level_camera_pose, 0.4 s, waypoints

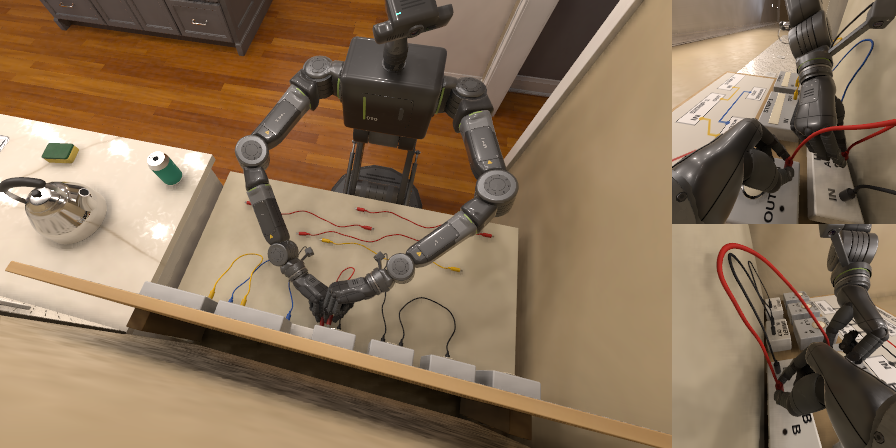R -79 968 135, 6 59 -81, 87 -42 -24, 1, tips 13 35 124, 16 58 126, 7 44 68, -10 42 61, -21 40 55. L -49 874 128, -43 59 -68, 88 43 -19, 1, tips 13 -34 124, 16 -57 126, 7 -44 68, -10 -42 60, -22 -40 55. Base. Camera 1013, -4 91 41, 100 4 0
R480742284506559419587458476001t500500500i500500500m500500500r500500500l500500500 L488718282457559432588543481001t500500500i500500500m500500500r500500500l500500500 B500500500

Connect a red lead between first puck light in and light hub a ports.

R479742282506559420587458475000t501509497i501492498m500500497r500500498l500500499 L487718280458560432589543483000t500491498i501508498m500499498r499500498l500499498
